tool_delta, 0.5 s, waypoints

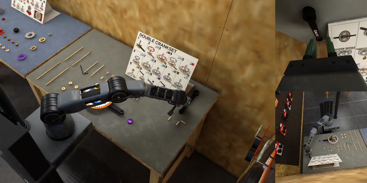R 270 1205 910, 32 80 50, -84 -1 55, 30. Base. Camera 1273, 0 78 63, 100 0 0

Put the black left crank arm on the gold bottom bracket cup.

R524485534506501507500
